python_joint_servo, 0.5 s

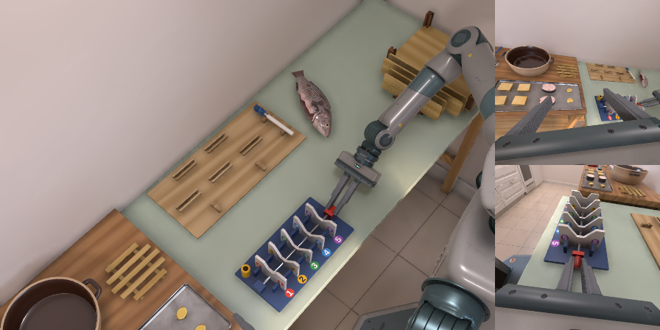R joints 75 58 -118 120 -87 13 -38, 458 -134 28, 12 75 -65, 99 -17 -1, 16. L joints -10 53 48 135 -93 85 22, 456 443 312, 71 -37 -60, -19 -92 35, 128. Torso joints 761. Base. Camera 158 713 1619, 32 -45 -84, -84 -54 -3
right.servo_j([1.314, 1.018, -2.062, 2.088, -1.521, 0.227, -0.660])
right.gripper.move(0.016)
left.servo_j([-0.177, 0.921, 0.841, 2.364, -1.627, 1.490, 0.384])
left.gripper.move(0.128)
torso.move(0.761)
base.move(0.000, 0.000, 0.000)

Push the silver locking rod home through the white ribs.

right.servo_j([1.310, 1.013, -2.059, 2.086, -1.511, 0.222, -0.677])
right.gripper.move(0.039)
left.servo_j([-0.176, 0.921, 0.840, 2.364, -1.628, 1.490, 0.384])
